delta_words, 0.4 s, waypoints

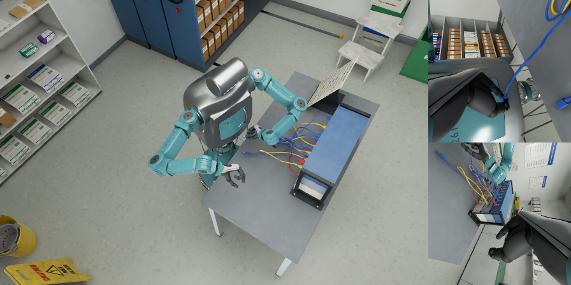R 7 1336 584, 41 76 -51, 79 -1 61, 14, tips 15 26 124, 15 68 126, 6 44 74. L 73 1575 1000, -71 71 3, -5 0 -100, 3, tips 17 -34 124, 17 -58 125, 6 -45 62. Base. Camera 2526, -7 85 52, 100 9 0

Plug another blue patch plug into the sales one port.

R right 0 open 1t500500500i500500500m500500500 L right 18 up 95 away 11 ccw 3 tipleft 1 close 3t503474490i504525488m500501501 B500499500
